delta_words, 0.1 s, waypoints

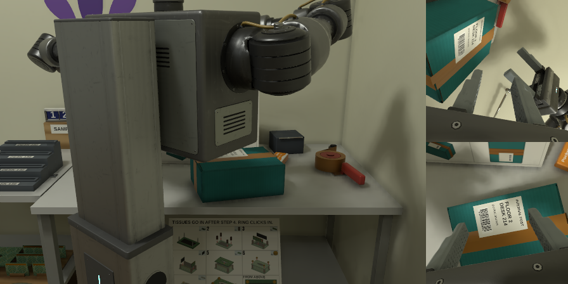R 54 288 1192, -9 91 41, 98 0 21, 82. L -80 295 1221, 93 32 -19, 34 -94 7, 40. Base. Camera 517, 0 30 96, 100 1 0

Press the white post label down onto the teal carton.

done
